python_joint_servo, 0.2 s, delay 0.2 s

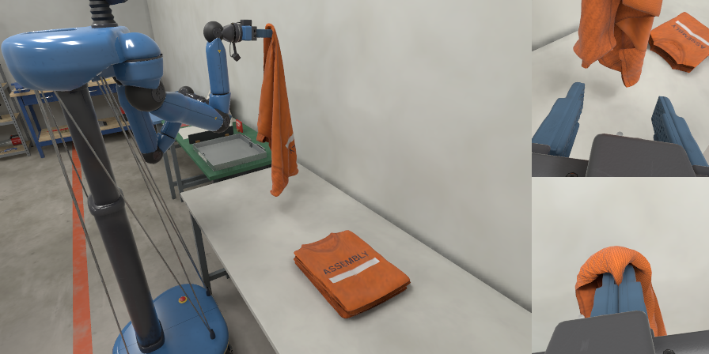R joints -32 54 126 -32 -95 0, 603 -31 808, 100 -1 -9, 0 -100 1, 5. L joints 18 -1 142 55 -100 -36, 451 148 442, 56 -66 -50, -76 -65 0, 67. Torso joints 830. Base. Camera -55 -1251 902, 40 79 -46, 88 -47 -5
right.servo_j([-0.554, 0.942, 2.195, -0.559, -1.655, -0.005])
right.gripper.move(0.005)
left.servo_j([0.316, -0.021, 2.481, 0.957, -1.752, -0.633])
left.gripper.move(0.067)
torso.move(0.830)
base.move(0.000, 0.000, 0.000)

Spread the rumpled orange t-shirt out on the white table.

right.servo_j([-0.555, 0.942, 2.196, -0.563, -1.654, -0.005])
right.gripper.move(0.000)
left.servo_j([0.358, 0.032, 2.472, 1.022, -1.776, -0.613])
